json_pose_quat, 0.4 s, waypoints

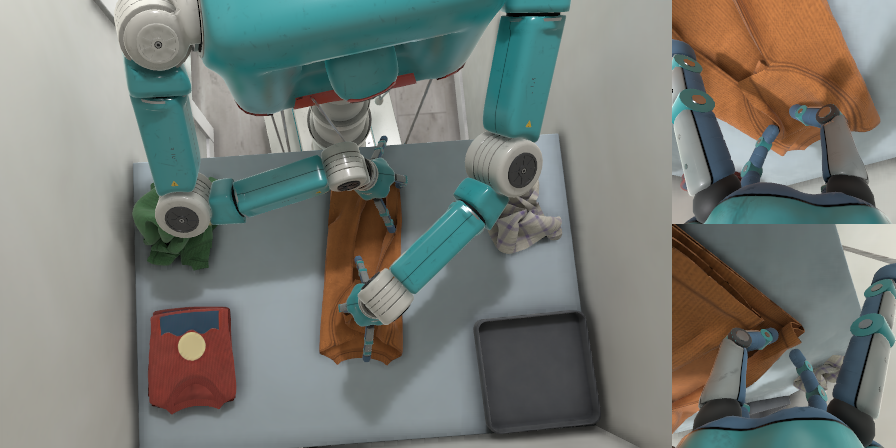R 260 46 827, 7 45 -89, 14 88 46, 23, tips 0 -18 123, 96 0 108, 0 18 123, -92 0 113. L 491 -67 838, 8 -16 -98, 16 98 -15, 22, tips 0 17 123, 96 0 109, 0 -18 123, -96 0 109. Base. Camera 456 -111 1932, -13 3 -99, 22 98 0
{"right": {"position": [0.260, 0.046, 0.827], "rotation": [0.019, 0.076, 0.969, 0.235], "gripper": 0.023, "thumb": [0.000, -0.018, 0.123], "index": [0.096, 0.000, 0.108], "middle": [0.000, 0.018, 0.123], "ring": [-0.092, 0.000, 0.113]}, "left": {"position": [0.491, -0.067, 0.838], "rotation": [0.045, 0.076, 0.993, -0.077], "gripper": 0.022, "thumb": [0.000, 0.017, 0.123], "index": [0.096, 0.000, 0.109], "middle": [0.000, -0.018, 0.123], "ring": [-0.096, 0.000, 0.109]}, "base": [0.000, 0.000, 0.000]}

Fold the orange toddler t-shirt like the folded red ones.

{"right": {"position": [0.261, 0.050, 0.824], "rotation": [-0.002, 0.078, 0.997, -0.010], "gripper": 0.022, "ring": [-0.096, 0.000, 0.108]}, "left": {"position": [0.491, -0.069, 0.838], "index": [0.095, 0.000, 0.109]}}
